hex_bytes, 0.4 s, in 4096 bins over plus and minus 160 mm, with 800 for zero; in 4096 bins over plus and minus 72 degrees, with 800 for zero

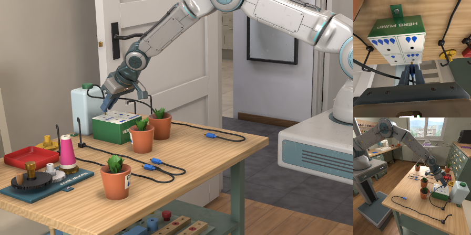R -234 480 1800, -51 77 38, -59 1 -80, 13. Base. Camera 589, -1 28 96, 100 3 0

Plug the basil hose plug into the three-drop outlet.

82181981D800800800FF8800800800
